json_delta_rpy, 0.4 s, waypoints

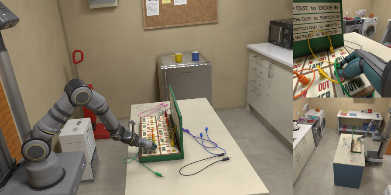R 510 244 50, 42 59 -69, 77 -64 -8, 3, tips 16 27 105, 16 46 106, 5 38 53. Base. Camera 515 -844 756, -1 93 -37, 100 -2 -9

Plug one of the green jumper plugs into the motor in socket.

{"arm": {"position": {"x": -10.5, "y": -14.2, "z": 14.4}, "rotation": {"roll": -0.1, "pitch": -0.1, "yaw": 0.0}, "grip": 0.23, "thumb": {"thumb_x": -3.8, "thumb_y": -9.4, "thumb_z": -0.2}, "index": {"index_x": -4.5, "index_y": 17.2, "index_z": -0.6}, "middle": {"middle_x": 0.0, "middle_y": -1.1, "middle_z": 8.5}}}
